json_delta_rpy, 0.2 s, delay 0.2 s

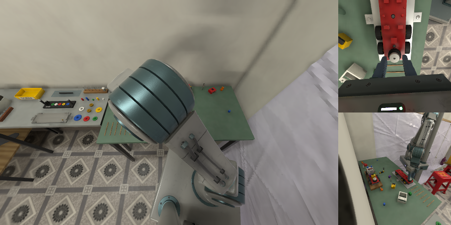R 258 442 83, 0 0 -100, -93 -36 0, 36. Base. Camera -9 187 675, 52 14 -84, 28 -96 1

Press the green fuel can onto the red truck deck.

{"arm": {"position": {"x": 10.9, "y": 26.1, "z": 6.5}, "rotation": {"roll": 3.9, "pitch": 1.7, "yaw": -1.9}}}
